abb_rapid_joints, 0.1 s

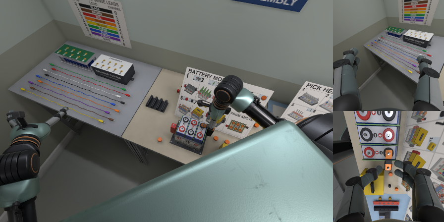R joints -16 43 130 42 -104 68, 322 -334 190, 0 -1 -100, 75 -66 1, 26, tips 0 -22 145, 12 21 146, -12 21 146. L joints -13 17 135 0 -55 92, 530 282 349, 93 4 -37, -5 -97 -25, 126, tips 0 75 145, 12 -74 147, -12 -74 147. Torso joints 935. Base. Camera 114 -27 801, 47 -20 -86, -39 -92 0
T_ROB_R: MoveAbsJ [-16.3,42.6,130.4,41.5,-104.1,67.8], vmax, fine, tool0;
T_ROB_R: g_MoveTo 25.9;
T_ROB_R: Set_thumb [0.0,-22.2,145.4];
T_ROB_R: Set_index [11.5,20.6,146.4];
T_ROB_R: Set_middle [-11.5,21.0,146.5];
T_ROB_L: MoveAbsJ [-12.7,17.1,135.5,0.2,-54.7,92.0], vmax, fine, tool0;
T_ROB_L: g_MoveTo 126.1;
T_ROB_L: Set_thumb [0.0,75.1,145.4];
T_ROB_L: Set_index [11.5,-74.1,146.5];
T_ROB_L: Set_middle [-11.5,-74.1,146.5];
Set_torso [934.6];
Set_base [0.0,0.0,0.0];

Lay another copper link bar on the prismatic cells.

T_ROB_R: MoveAbsJ [-15.6,44.3,131.2,44.0,-104.9,68.1], vmax, fine, tool0;
T_ROB_R: g_MoveTo 27.6;
T_ROB_R: Set_thumb [0.0,-22.5,145.5];
T_ROB_R: Set_index [11.5,21.4,146.3];
T_ROB_R: Set_middle [-11.5,21.8,146.4];
Set_base [0.1,0.0,0.0];
